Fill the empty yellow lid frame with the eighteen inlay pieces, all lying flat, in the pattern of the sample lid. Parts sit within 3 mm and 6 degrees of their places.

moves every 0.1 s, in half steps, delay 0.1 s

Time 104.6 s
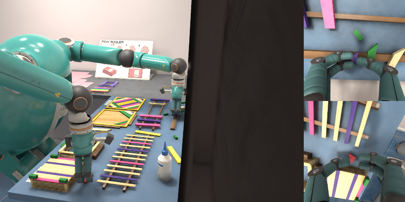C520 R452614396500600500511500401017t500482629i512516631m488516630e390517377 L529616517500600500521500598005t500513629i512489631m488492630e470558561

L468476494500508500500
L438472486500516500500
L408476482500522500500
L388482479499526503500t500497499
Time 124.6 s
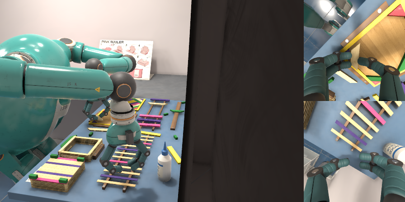C520 R481603388500600500589500546020t500481629i512518631m488518631e408533374 L439614501500600500583500555012t500515629i512487631m488487630e468566568

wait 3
L499504498499502498500
L497510499
L497514499498502501500
L498514501
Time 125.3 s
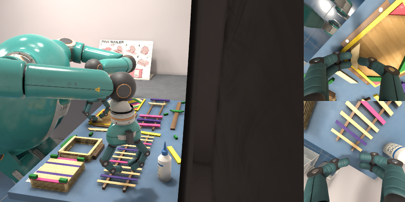C520 R481603388500600500589500546020t500481629i512518631m488518631e408533374 L439615501501600500584500555012t500515629i512487631m488487630e468567568

L497510499
L494504496
hold
L497500499
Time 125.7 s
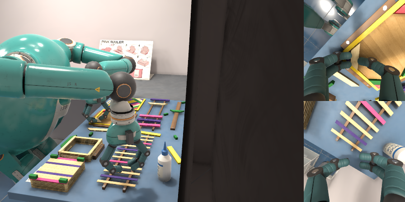C520 R481603388500600500589500546020t500481629i512518631m488518631e408533374 L438617500500600499584501554012t500516629i512487631m488487630e468569568

hold
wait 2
Lt500498499i500501500m500501500
Lt500499500i500500501m500500501
Lt500502500i500498500m500498500
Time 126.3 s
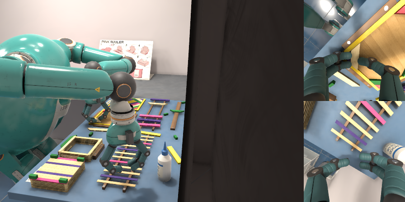C520 R481603388500600500589500546020t500481629i512518631m488518631e408533374 L438617500500600499584500554012t500516629i512487631m488487630e468569568

Lt500503500i500497500m500497500
Lt500504500i500496500m500496500
Lt500502500m500497500
hold
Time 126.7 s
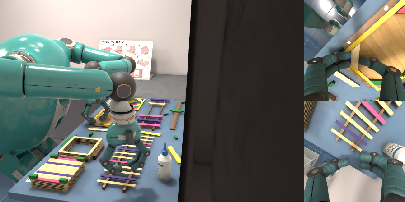C520 R481603388500600500589500546020t500481629i512518631m488518631e408533374 L438617500500600499584501554018t500519629i512484631m488484631e468569568

hold
Li500499500
hold
L505490502500504500500
L515476507500510500500
L545468518499526504500
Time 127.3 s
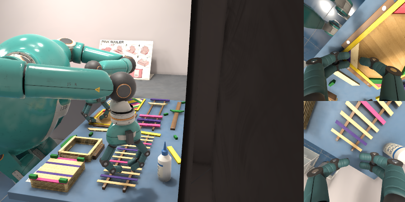C520 R481603388500600500589500546020t500481629i512518631m488518631e408533374 L439616500500600499585501552019t500519629i512483631m488482631e468568568

L583470536497550510500
L607478549496566512500
L614492550498570511500
L606502547500566511500
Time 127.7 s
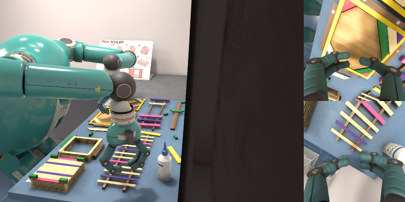C520 R481603388500600500589500546020t500481629i512518631m488518631e408533374 L457610508493600499598508518020t500519629i512483631m488482631e468563581

L586510537499556509500
L558514526500540506500
L531512514501522502500
L513508506502510499500
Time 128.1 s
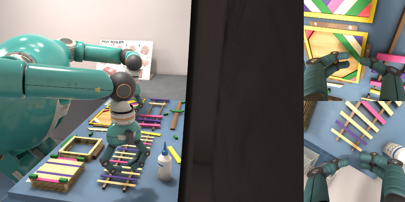C520 R481603388500600500589500546020t500481629i512518631m488518631e408533374 L473612515486599502597514482020t500519629i512483631m488482631e467561587

hold
L500502500500500500500
L499500498
hold
hold
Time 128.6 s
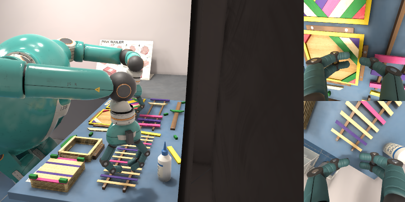C520 R481603388500600500589500546020t500481629i512518631m488518631e408533374 L474613516486599503597514480020t500519629i512483631m488482631e467562587

hold
L498508501500502500500
L498514501
L498516501500502500500
L498512501
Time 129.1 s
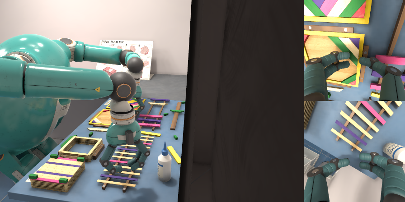C520 R481603388500600500589500546020t500481629i512518631m488518631e408533374 L473615516486599503597514479020t500519629i512483631m488482631e467562587

L498508501
L497504503
L496502506
L496500508
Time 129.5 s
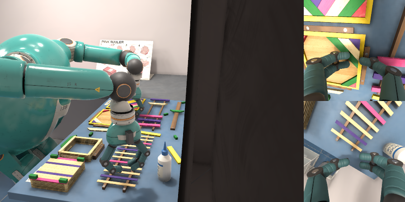C520 R481603388500600500589500546020t500481629i512518631m488518631e408533374 L473616516486599503597514479020t500519629i512483631m488482631e467563587

L498500505
L497500503
L499500503
hold
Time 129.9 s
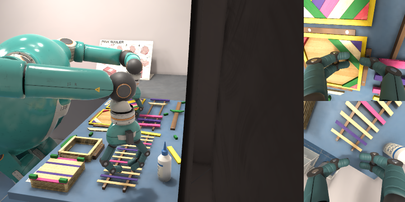C520 R481603388500600500589500546020t500481629i512518631m488518631e408533374 L472616517486599503597514479020t500519629i512483631m488482631e467563589

hold
hold
L511486502499492498500
L529474504499478498500
L563470509501452496500
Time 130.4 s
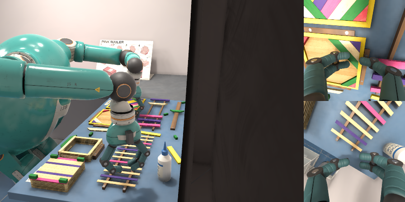C520 R481603388500600500589500546020t500481629i512518631m488518631e408533374 L474614518487599502598513483020t500519629i512483631m488482631e467563589

L592474514502428493500
L608482516501416491500
L612488517501412491500
L612494517504412492500
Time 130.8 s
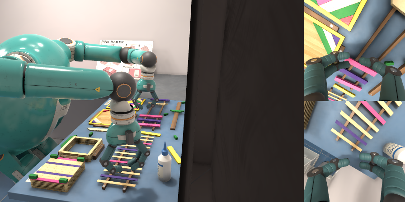C520 R481603388500600500589500546020t500481629i512518631m488518631e408533374 L494609520492600497593509535020t500519629i512483631m488482631e467559590

L612498517506412494500
L612504517506412494500
L610508516506416494500
L591510512506430494500
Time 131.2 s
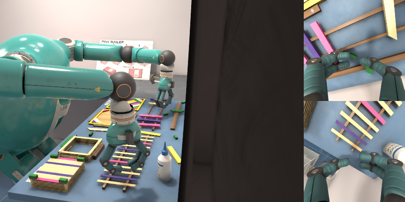C520 R481603388500600500589500546020t500481629i512518631m488518631e408533374 L518609524497600497552504585020t500519629i512483631m488482631e469557582

L569510509507446495500
L540510505505468496500
L518508502501486497500
L507506502
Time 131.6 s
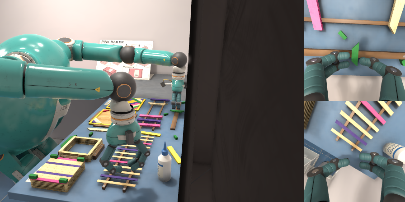C520 R481604388500600500589500546020t500481629i512518631m488518631e408533374 L531611526499600500520500598020t500519629i512483631m488482631e470555569

L502502499
hold
hold
hold
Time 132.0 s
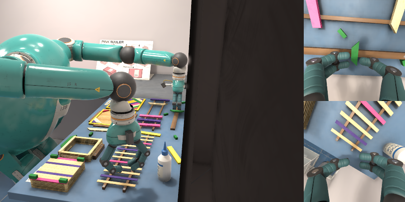C520 R481603388500600500589500546020t500481629i512518631m488518631e408533374 L531612526500600500520500598020t500519629i512483631m488482631e470555569

L498508501
L497514499500502500500
L499518498
L499516498500502500500
L499514498
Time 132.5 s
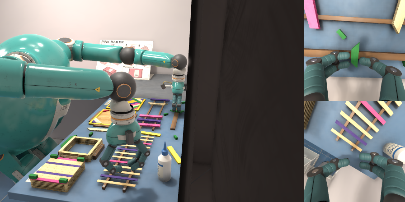C520 R481603388500600500589500546020t500481629i512518631m488518631e408533374 L531614526500600500521500598020t500519629i512483631m488482631e470556569

L500508500
L500504500
hold
hold
